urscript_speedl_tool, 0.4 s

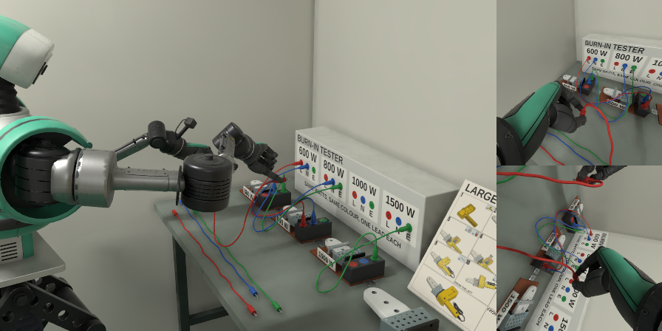R 70 548 1410, 77 64 2, -13 13 98, 1, tips 13 35 125, 16 59 126, 7 44 68, -10 41 60, -22 41 54. L -106 583 1538, 55 82 -17, -35 5 -93, 2, tips 13 -34 124, 16 -57 126, 7 -44 68, -10 -41 61, -21 -40 55. Base. Camera 1559, -1 34 94, 100 2 0

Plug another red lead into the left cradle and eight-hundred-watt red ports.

speedl(in_tool([0.000, 0.000, 0.000, 0.00, 0.00, 0.00]), a=5) # right
rq_move(255) # right
set_thumb([0.000, 0.000, 0.000]) # right
set_index([0.000, 0.000, 0.000]) # right
set_middle([0.000, 0.000, 0.000]) # right
set_ring([0.000, 0.000, 0.000]) # right
set_little([0.000, 0.000, 0.000]) # right
speedl(in_tool([0.000, 0.000, 0.000, 0.00, 0.00, 0.00]), a=5) # left
rq_move(255) # left
set_thumb([0.000, 0.000, 0.000]) # left
set_index([0.000, 0.000, 0.000]) # left
set_middle([0.000, 0.000, 0.000]) # left
set_ring([0.000, 0.000, 0.000]) # left
set_little([0.000, 0.000, 0.000]) # left
set_base([0.142, -0.041, 0.152])
